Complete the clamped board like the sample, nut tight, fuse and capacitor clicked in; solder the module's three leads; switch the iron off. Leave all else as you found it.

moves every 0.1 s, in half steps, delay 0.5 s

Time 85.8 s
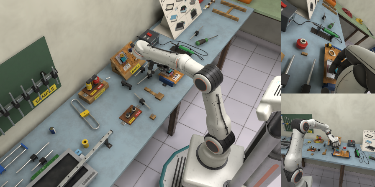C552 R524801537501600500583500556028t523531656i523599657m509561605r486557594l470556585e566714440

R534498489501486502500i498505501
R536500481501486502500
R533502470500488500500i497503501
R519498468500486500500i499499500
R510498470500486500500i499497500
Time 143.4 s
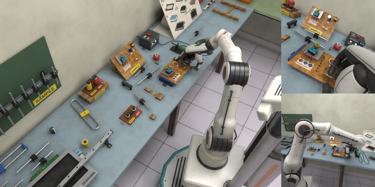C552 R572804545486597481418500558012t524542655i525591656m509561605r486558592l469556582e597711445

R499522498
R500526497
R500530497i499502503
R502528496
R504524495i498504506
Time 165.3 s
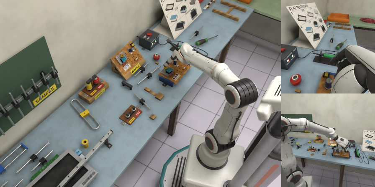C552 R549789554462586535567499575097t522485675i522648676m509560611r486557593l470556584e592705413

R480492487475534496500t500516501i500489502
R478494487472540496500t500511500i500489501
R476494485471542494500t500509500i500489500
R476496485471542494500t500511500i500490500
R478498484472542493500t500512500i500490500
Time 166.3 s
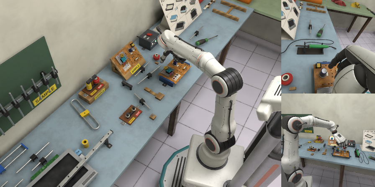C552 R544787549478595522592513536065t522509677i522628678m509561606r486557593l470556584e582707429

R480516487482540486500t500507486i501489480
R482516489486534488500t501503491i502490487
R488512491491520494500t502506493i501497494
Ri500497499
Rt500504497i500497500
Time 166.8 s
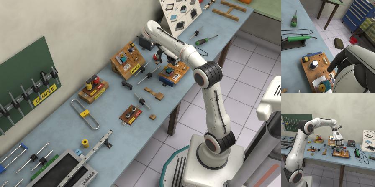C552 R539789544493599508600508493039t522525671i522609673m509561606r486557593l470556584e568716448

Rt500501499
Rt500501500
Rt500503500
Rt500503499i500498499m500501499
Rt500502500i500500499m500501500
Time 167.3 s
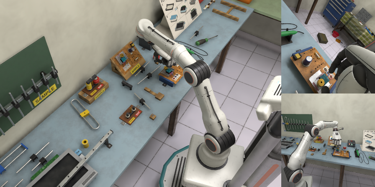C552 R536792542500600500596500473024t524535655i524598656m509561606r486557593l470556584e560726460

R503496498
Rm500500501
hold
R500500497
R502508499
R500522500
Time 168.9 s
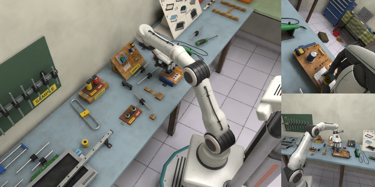C552 R536801542500600500596500473020t524538655i524596656m509562606r486557593l470556584e559727461

hold
Ri501495500
Ri500495500
Rt500501500i500495500
Rt500502500i500495500
Rt500503500i501495500
Rt500504500i500499500
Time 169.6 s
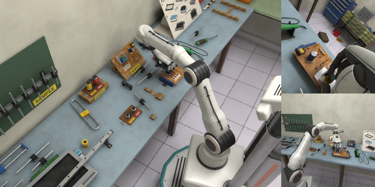C552 R536802542500600500596500473014t524542655i525593657m509562606r486557593l470556584e560727461

Ri500500499
Rt500504499
Rt501503498i501494498m500500499
Rt501511494i502485494m500500496r500501496l500501497
Rt502518491i504479490m500499495r500500496l501500496
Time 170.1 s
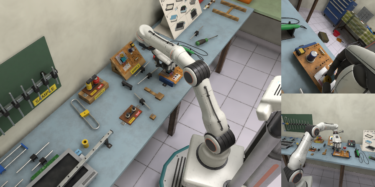C552 R536802542500600500596500473008t524545655i525587657m509562606r486557593l470556584e560727461

Rt502520490i504479488m500500495r500500496l501501496
Rt503523488i505477486m500500495r500500496l501501496
Rt503526486i505474484m500500496r499500496
R499498498m500500496r499501496l500501497
Rt504526485m500500496r500501496l500501497
Rm500500496r500501496l500501497
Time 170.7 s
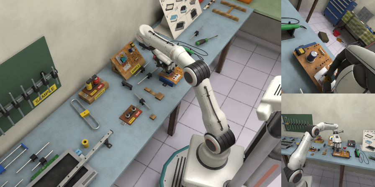C552 R536802542500600500596500473004t525548654i526585657m509561601r486557590l470556581e560727461

Rm500500496r500501496l500501497
hold
Rm500501497r500502498l500501498
hold
Rm500502498r499502498
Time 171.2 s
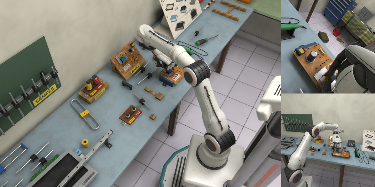C552 R536802542500600500596500473004t524548654i525585657m509562594r486558584l470558576e560727461

hold
R499498498500494500500
R499498498500484500500
R502498499500468500500
R502498499500454500500
R503498500503446500500
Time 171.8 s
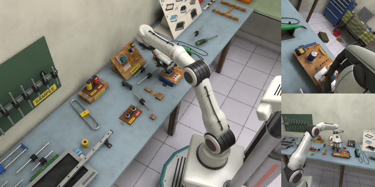C552 R536802542500600500596500473005t524548654i525585657m509563589r486561580l469560573e560727461

R502498503503440500500
R502500503500434500500
R502500503500434500500
R502500503501436502500
R502500506501436502500t499526485
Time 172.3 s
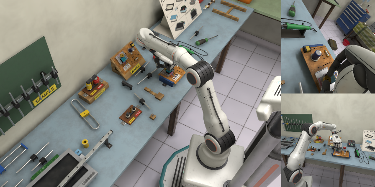C552 R536802542500600499600500500005t528548654i525585657m509564589r485561579l469560572e561723455

R502500506501436502500
R502500506501436502500
R502500503501436502500
R502500503503436500500
R502500503503438500500
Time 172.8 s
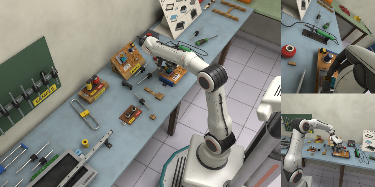C552 R537802542500600500583500556005t528548654i525585657m509564589r485561579l469560572e571713441

R502500503501442502500
R502500503501452502500
R504500505501462502500
R504500505503476500500
hold
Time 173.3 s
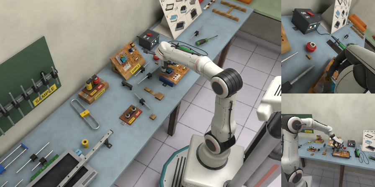C552 R537802543500600500536500593005t524547654i525585657m509564589r485561579l469560572e582707428

hold
R502500503500500500500t503521490i504481489
Rt501508497i501493497
Rt500499500i500501500
Rt500498500
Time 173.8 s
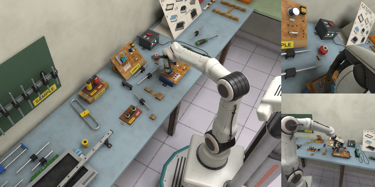C552 R537802543500600501501499600006t523547654i525584657m509564589r485561579l469560572e587706423

R502500503t500498500i500503500
Rt500498500i500503500
Rt500495500i499507500m500499503r500499502l500499502
Rt500492500i499508500m500499508l500500504
Rm500497511r500497508l500498505
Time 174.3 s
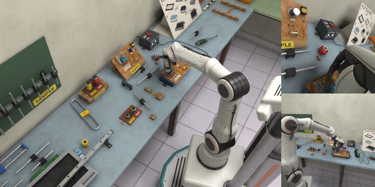C552 R537801543500600501501499600007t523546655i525584656m509564589r485561579l469560572e587706422

Rt500498500m500498510r500498506l502497508
Rt501501500m500500508
Rt501502500r500500503l501500503
Rm500501503r500500503l500500503
Rt500501500r500500503
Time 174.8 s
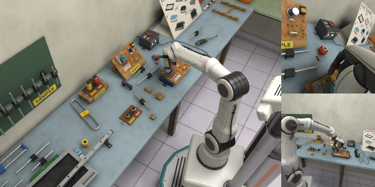C552 R537802544500600500501500600018t523538654i524593656m509563594r486560582l468559575e587706423

R502498499r500500503
R502490496500504500500r500500503l501499501
R502484493502510499500
R508488487503524498500r500500502
R513498480505536496500
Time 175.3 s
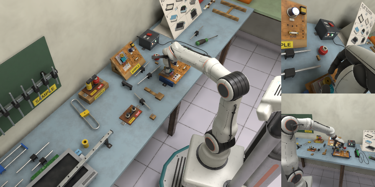C552 R537802544500600501501499600018t524538654i524595657m509562605r486558590l469556583e587706423

R514500479508542497500
R514500479509544496500
R514500479508544497500
R513504480508540497500
R509510488505526496500
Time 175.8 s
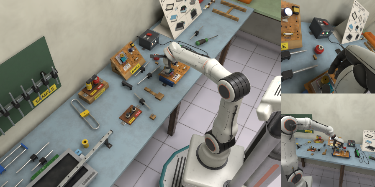C552 R538800542501600502514498599018t524539654i524595657m509562605r486557593l470555585e587706421

R504516495500512497500
R504516499
R504510502
R504504505
R505500506
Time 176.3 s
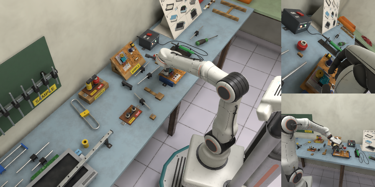C552 R542800537504599509550490586018t524539654i524595657m509562605r486557594l470555585e586706421

R506498505
R506500505
hold
hold
hold
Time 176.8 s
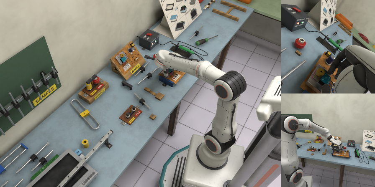C552 R543803538505599509553490584018t524539654i524595657m509562605r486557594l470555585e584706423

R499484498t500499500i500501500
R498470497500496500500
R496472498500482500500
R494484502497468500500
R495492504496458498500
R495498504496454498500
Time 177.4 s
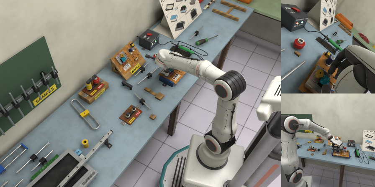C552 R544803539506599509553490584019t524538655i524595657m509562605r486557594l470555585e584706424

R495500504494452499500
R495500504496450501500
R495500504497450500500
R494498505498452501500
R494498505497456502500
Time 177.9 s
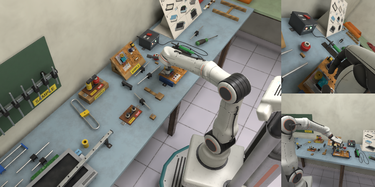C552 R543798539505600508533491594020t524538655i524596657m509562605r486557594l470555585e588706419

R495498504497460502500
R495498504498460501500
R496498505498462501500
R496500505497462502500
R495500504497460502500
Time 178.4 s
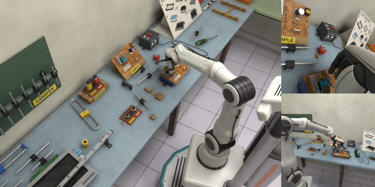C552 R541798540504600505487495599020t524538655i524596657m509562605r486557594l470555585e590705416

R495500504497458502500
R495500504496456501500
R492500506497454502500
R491500504495452504500
R492500503495452504500
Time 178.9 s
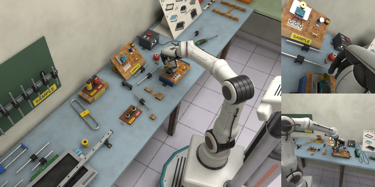C552 R539798541503600504452498588020t524538655i524596657m509562605r486557594l470555585e590705418

R494500505495452504500
R494500505497452502500
R495504504497458502500
R496508501497468502500
R497514500496482501500
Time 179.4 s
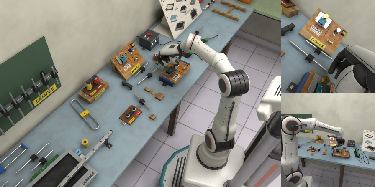C552 R537799542502600502420500560020t524538655i524596657m509562605r486557594l470555585e588707428

R500518500497494500500
R502514499
R500504497
hold
hold
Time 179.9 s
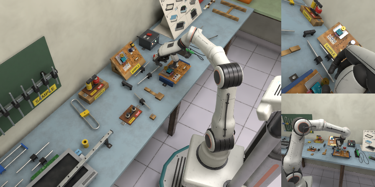C552 R536800543500600501403500524020t524538655i524596657m509562605r486557594l470555585e587710442

Rt500505500i500495500
Rt500506500
R502498499i500495500
Rt500499500i501495500
Rt500496500i501495500
Ri501495500
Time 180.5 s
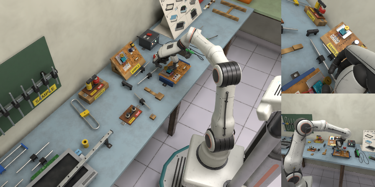C552 R536802543500600500402500521020t524538655i524596657m509562605r486557594l470555585e587711444

Rt500498500i500495500
Ri500495500
Ri500495500
Ri500498500
Rt501509498i501495497m500500499r500500499l500500499
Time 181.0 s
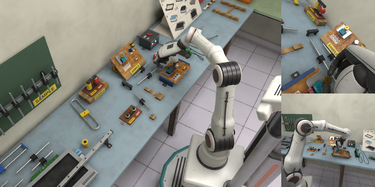C552 R536802544500600500402500521013t524541655i525588657m509562605r486557594l470555585e587711444

Rt502518494i503486492m500500496r500500496l501501497
Rt503526489i505478486m500500495r500500496l501501496
Rt503527487i505475483m500500495r500500496l501501496
Rt503528487i506473483m500500495r500500496l501501496
Rm500500496r500501496
